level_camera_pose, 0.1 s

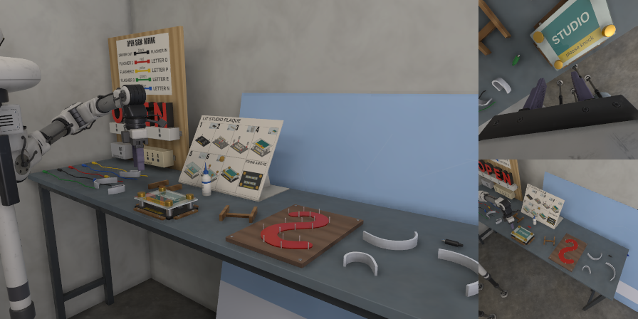R -331 260 1180, 0 100 0, 45 0 -89, 50. Base. Camera 406, 0 21 98, 100 2 0
R417565545500600500545500411050 B500500500

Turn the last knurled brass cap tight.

R417562545500600500545500411050
